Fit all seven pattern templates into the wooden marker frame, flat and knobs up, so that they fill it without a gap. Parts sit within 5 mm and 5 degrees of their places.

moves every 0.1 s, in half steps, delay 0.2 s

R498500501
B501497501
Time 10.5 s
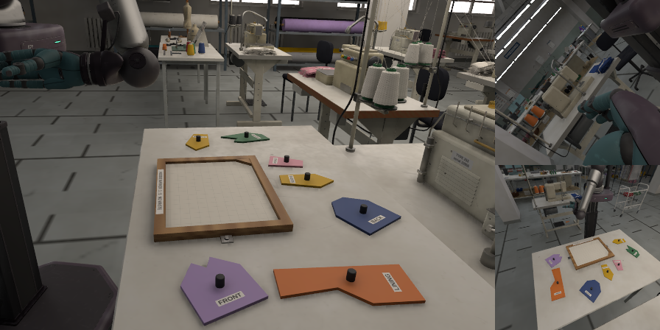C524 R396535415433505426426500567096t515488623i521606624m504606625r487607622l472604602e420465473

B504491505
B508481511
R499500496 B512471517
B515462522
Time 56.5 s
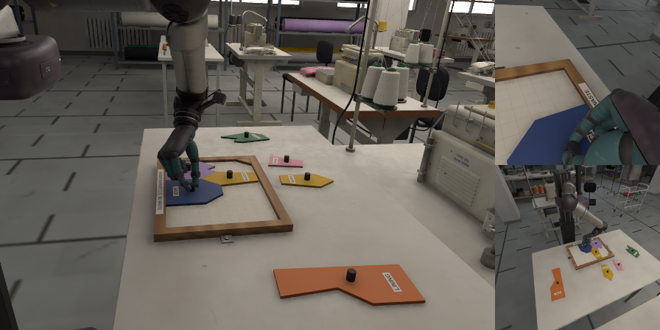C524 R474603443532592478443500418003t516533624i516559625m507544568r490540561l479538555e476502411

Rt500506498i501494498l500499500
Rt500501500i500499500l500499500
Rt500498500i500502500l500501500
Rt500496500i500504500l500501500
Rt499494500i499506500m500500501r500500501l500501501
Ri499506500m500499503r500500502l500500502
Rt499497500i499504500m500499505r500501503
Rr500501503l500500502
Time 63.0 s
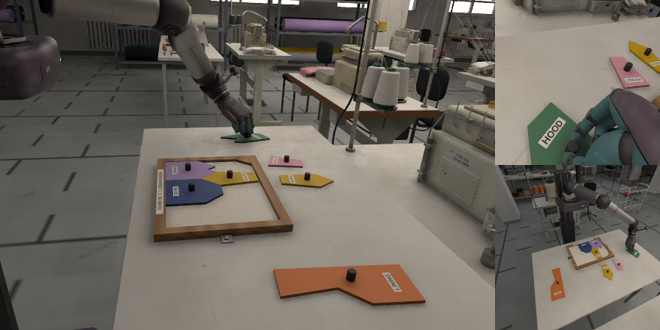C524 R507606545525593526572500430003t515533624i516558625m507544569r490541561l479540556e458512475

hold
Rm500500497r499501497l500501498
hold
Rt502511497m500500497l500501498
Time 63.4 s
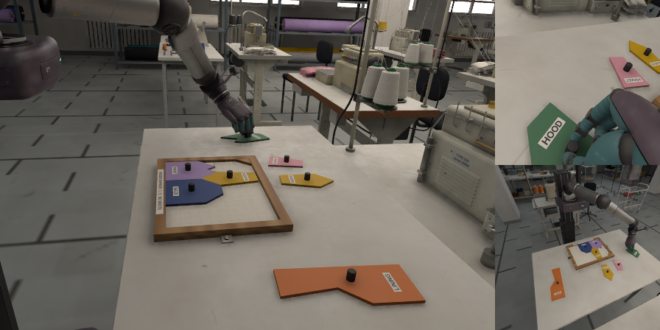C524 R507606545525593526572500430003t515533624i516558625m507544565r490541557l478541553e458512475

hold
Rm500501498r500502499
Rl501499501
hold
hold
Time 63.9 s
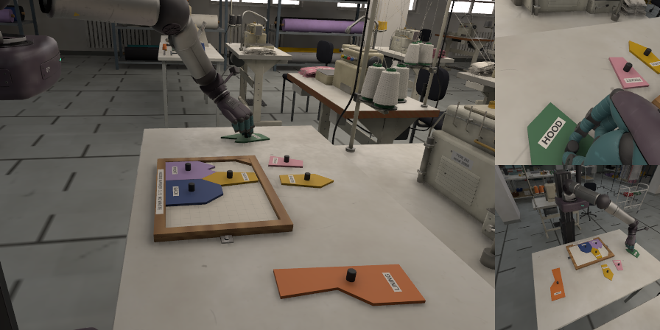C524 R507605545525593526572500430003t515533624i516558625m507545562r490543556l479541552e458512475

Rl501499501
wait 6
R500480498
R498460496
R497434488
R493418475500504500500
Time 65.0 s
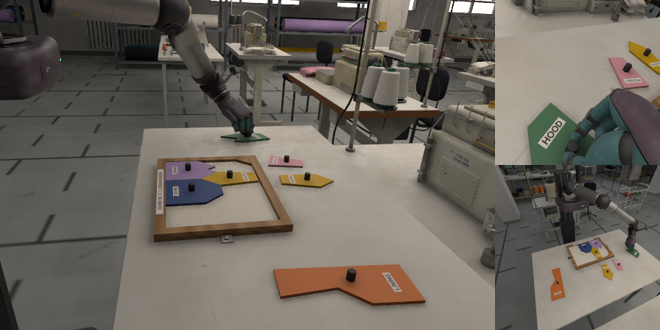C524 R507603545525593526572500430003t515533624i516558625m507545562r490543556l479540553e458510474

R490412445500508498500
R483418416500512500500e544428432
R478436387500516500500e547436415
R474456372500520500500e542444412
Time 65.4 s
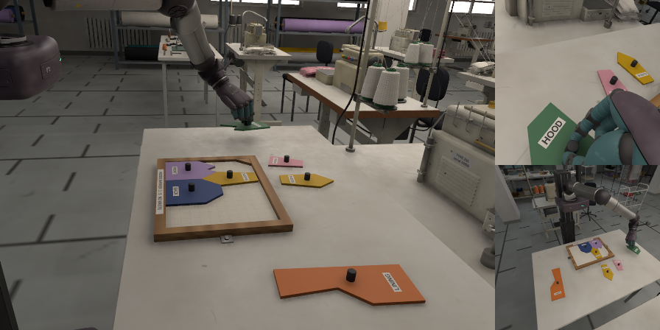C524 R506591538526593525569500428003t515533624i516558625m507545562r490543556l479540553e464499467

R472474364500520500500e536452413
R471486360500522500500e529458415
R471494358500522500500e525464414
R471498356500522500500e524474410
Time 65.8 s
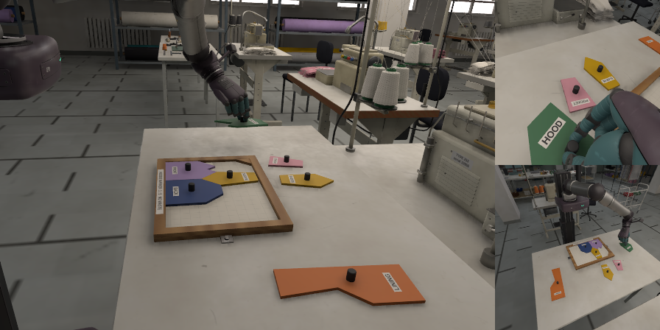C524 R502585518529593523562500421003t515533624i516558625m507545562r490543556l479540553e470490453

R471502358500522500500e519478414
R471508360498522502500
R474520368498520502500
R474534383498518502500
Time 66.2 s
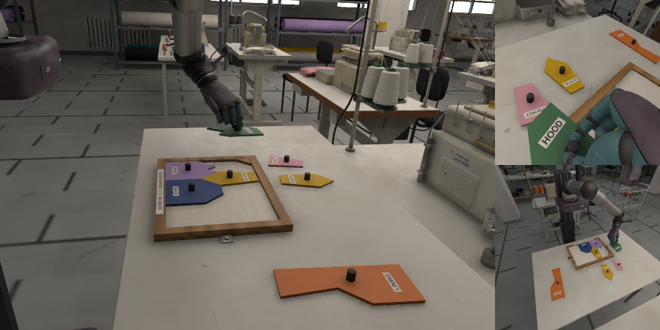C524 R498586496532593519552500414003t515533624i516558625m507545562r490543556l479540553e473486439

R479550411500514500500
R484558440
R492556467
R496544483500502500500
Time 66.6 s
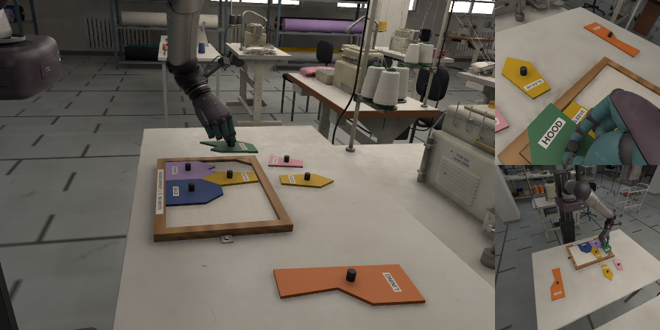C524 R494592480533593516544500410003t515533624i516558625m507545562r490543556l479540553e475487431

R499528494
R498514498
hold
hold
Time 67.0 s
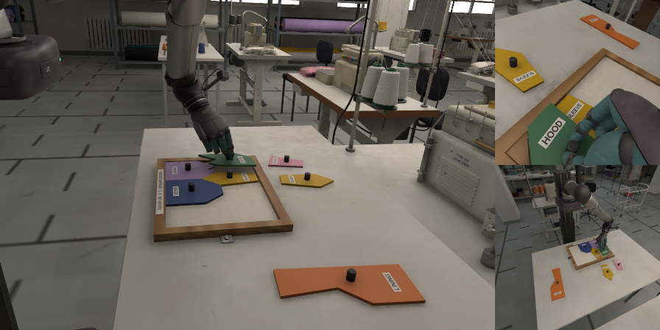C524 R494599478533593516544500410003t515533624i516558625m507545562r490543556l479540553e475491432

R498498498
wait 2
R498500498500506498500
R496504500500510496500
R496506500
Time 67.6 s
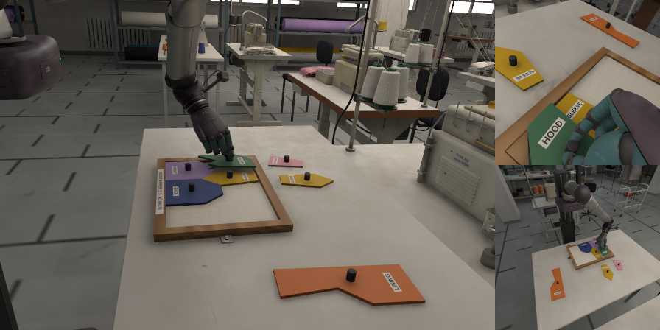C524 R494599478533593516543500410003t515533624i516558625m507545562r490543556l479540553e475492432

R498508500
R498508498
R498510498
R498512498e502514496
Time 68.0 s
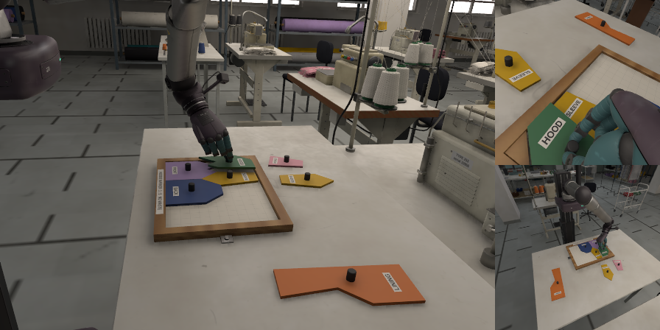C524 R494600478535593514540499408003t515533624i516558625m507545562r490543556l479540553e475493433

R498512498
R498510498
R500508498
R498506498
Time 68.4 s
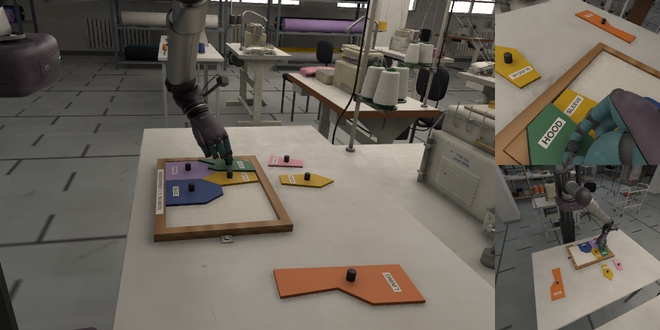C524 R494602478535593514540499408003t515533624i516558625m507545562r490543556l479540553e475495433

R498504498
R498502498
hold
hold
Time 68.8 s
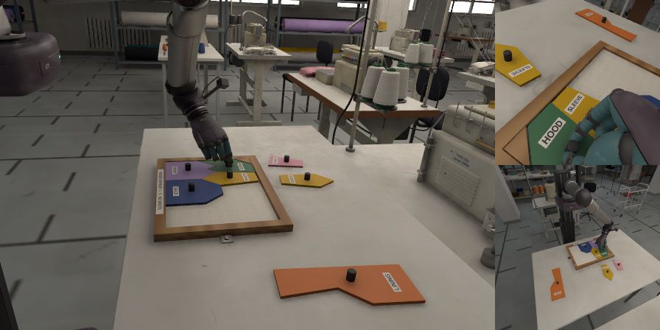C524 R494603478535593514540499408003t516533624i516558625m507545562r490543556l479540553e475496434

R498500498
hold
R498502498
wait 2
Rt501506499i501495499l500499500
Rt499500500i500499500l500500501
Rt500498500i500502500l500501500
Rt500496500i499504500l500501500
Rt500495500i499507500m500500502r500499502l500500501
Rt499493500i499506500m500497504r500500504l501498503
Ri499505500m500499505r500499505l501498503
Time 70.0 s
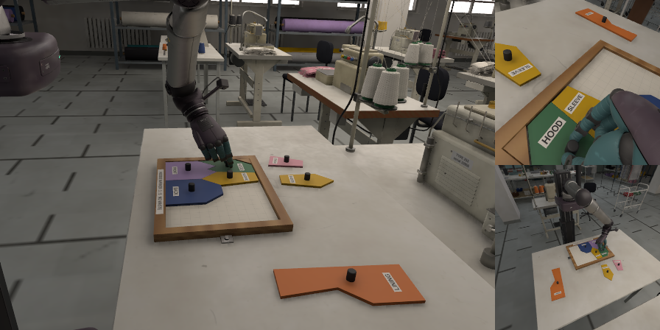C524 R494603478535593514540499408007t516531624i516561625m507545562r490543556l478541553e475497434

Rt499494501i499504500m499499508r500499503l501498503
Rr500497504l500500502
Rt499496501r500498504l500500502
Rt499502500i500497500m500500503r500499504l500501503
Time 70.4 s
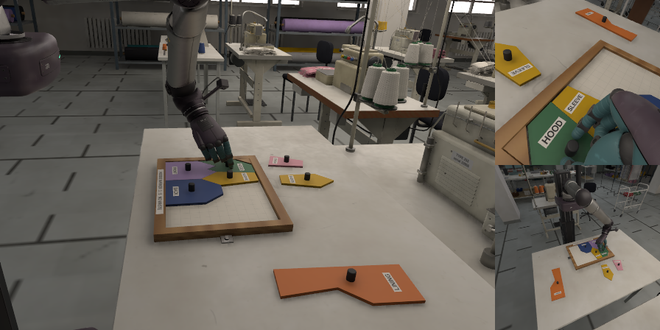C524 R494603478535593514540499408014t516526624i515567625m506543569r490542561l479538556e475496434

Rt500507498i501491498m500500501r500501501l500501501
R498502500t500508498m500500498r500501498l501501499
Rt499500500i500501500m500500502r500500501l501500501
hold
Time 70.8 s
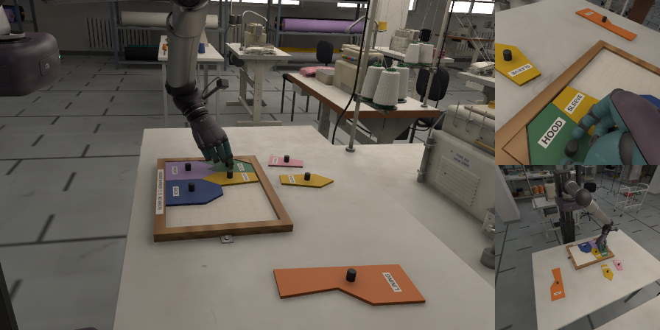C524 R494603479535593515540500408009t516529624i516563625m506543573r490540565l478539559e475497434

Rt498495502m500500502r500500502l500500502
R498490498t498489502i499508501m500501501r500500501
R498474500t498488501i499508500
R502448500500498500500t499489500i500505500
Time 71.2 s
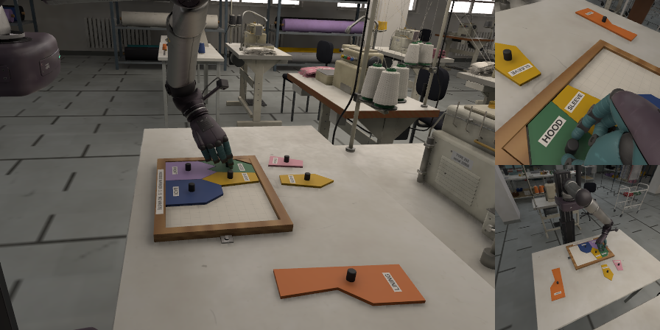C524 R494603478535593515540499408009t516530624i515566625m506543574r490540566l479539560e475496434

R508422501500492500500t500498500i500501500e497444474
R518416504500480500500t501503500i500499500
R529426507500468500500
R539448512500458500500i500499500
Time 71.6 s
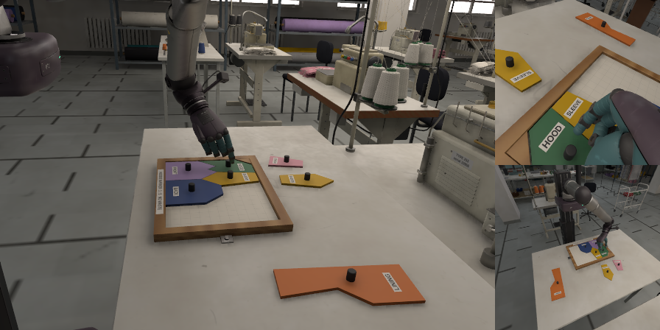C524 R495596479535593515542500409024t514519625i515572625m506544575r490540566l479539560e475489431

R545470515500452500500
R547484515500448500500
R547492515500448500500
R545496513500448500500
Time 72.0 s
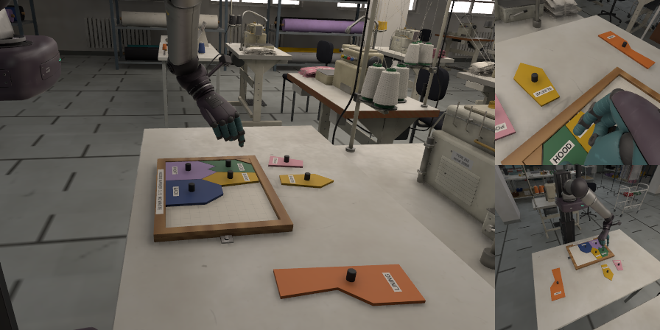C524 R501588481530593522561500421020t515522625i515571625m506544575r490540566l479539560e474481426

R545498515500450502500e496484463
R547498515500450500500e498492464
R547498515500450500500
R547498515500448500500
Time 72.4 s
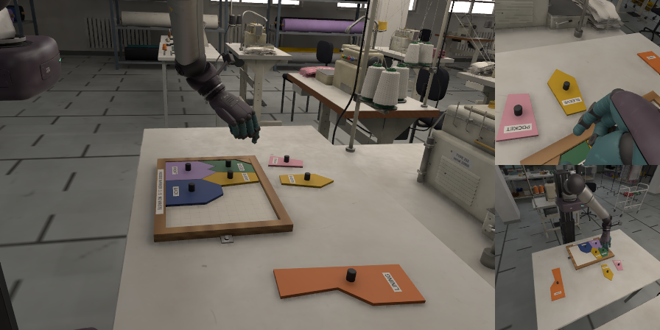C524 R508587484522593530580500441020t515522625i515571625m506544575r490540566l479539560e473478420

R547498515500448500500
R547498515500448500500
R549498515500450500500
R548496517500450500500
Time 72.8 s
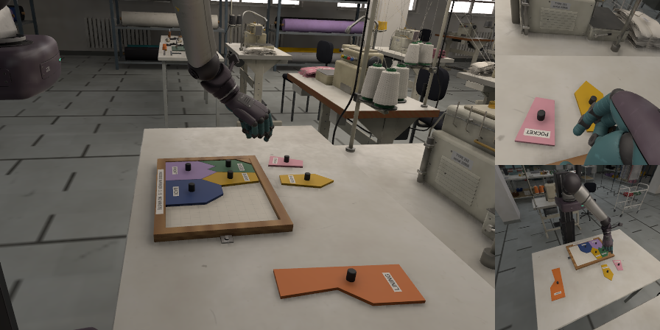C524 R515587487512593534594500466020t515522625i515571625m506544575r490540566l479539560e473477416

R546496517500450500500
R546496517500450500500
R546498517500450500500
R546498517500448500500
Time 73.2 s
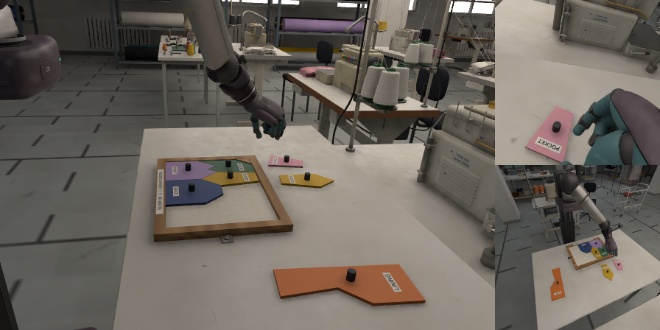C524 R523587490502593536600500493020t515522625i515571625m506544575r490540566l479539560e472475415

R546502519502448500500
R546508519502450498500
R544520517502454498500
R537536514500460498500
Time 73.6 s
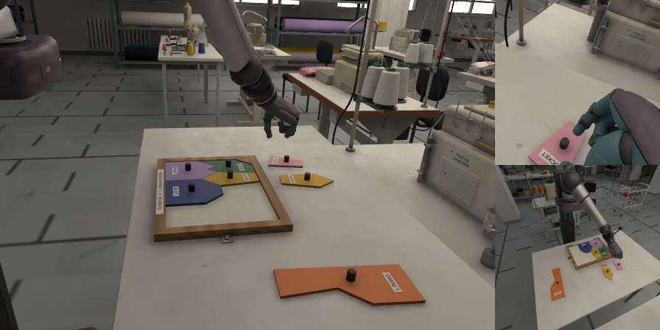C524 R530588493492593535598501521020t515522625i515571625m506544575r490540566l479539560e472475420

R527554511500468500500
R515560506500478500500
R508554503
R502538500
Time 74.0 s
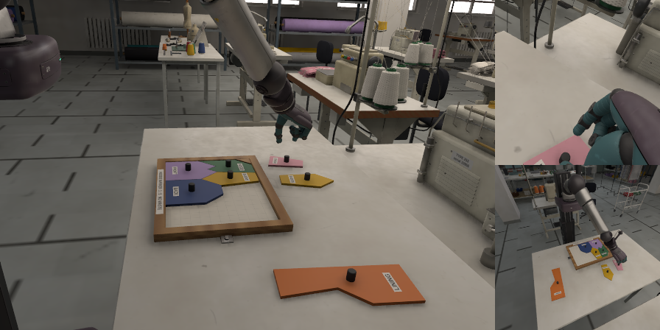C524 R536594496485593533591500541020t515522625i515571625m506544575r490540566l479539560e474483425

R500522500
R500508498
hold
hold
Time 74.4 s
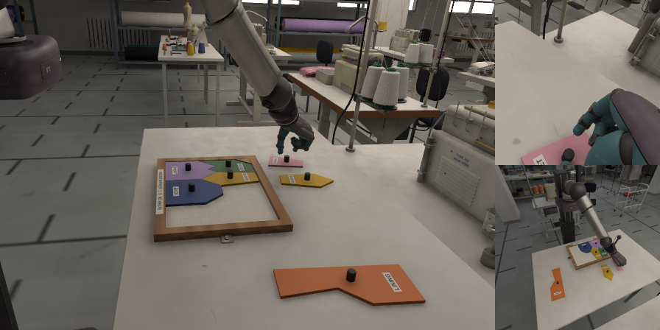C524 R537600496484593532590500544020t515522625i515571625m506544575r490540566l479539560e475488425

hold
hold
hold
R498496500
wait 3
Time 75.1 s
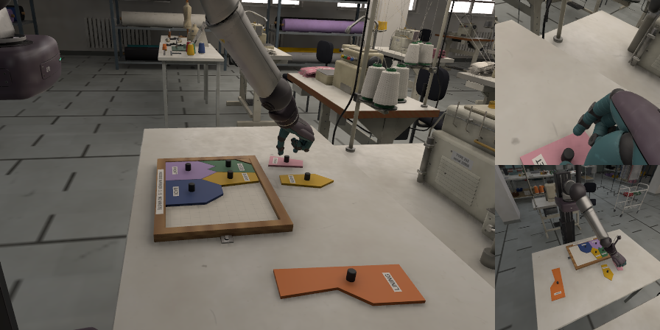C524 R537600496484593532590500544020t515522625i515571625m506544575r490540566l479539560e475488425

R498504498t500506500i500495500
R498512498
R496520498t500506500i500495500
R498524498t500506500i500495500
R498524498t500505500i500495500
